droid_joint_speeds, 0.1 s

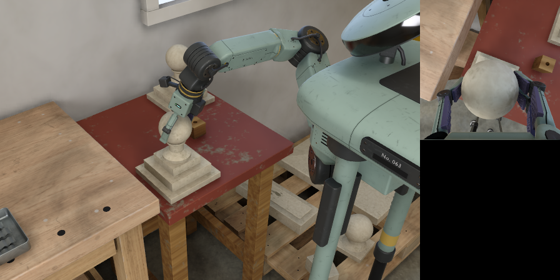R joints 35 111 -65 124 -79 89 68, 593 231 164, 33 16 -93, 44 -90 0, 88. Torso joints 566. Base. Camera -304 741 889, 66 -46 -60, -58 -82 0

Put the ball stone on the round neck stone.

[-0.01, -0.02, -0.05, 0.01, -0.04, -0.03, 0.00, 0.18, -0.001, 0.000, 0.000, 0.00]
